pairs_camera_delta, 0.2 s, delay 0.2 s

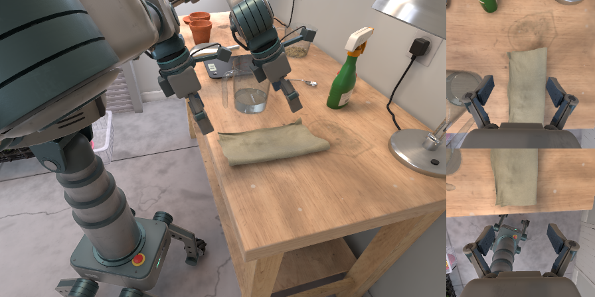R -43 -65 588, 33 70 63, 24 58 -77, 96. L 160 -123 645, 47 60 65, 23 63 -75, 96. Base. Camera 1344, -1 -74 -67

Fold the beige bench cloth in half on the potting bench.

R: position x=+5 y=-3 z=+9 rotation rx=+0.7 ry=-0.1 rz=+0.1 grip=-40 | L: position x=+5 y=-1 z=+7 rotation rx=+0.2 ry=+0.1 rz=-0.1 grip=-40 | base forward=+0 left=+0 turn_left=+0.0
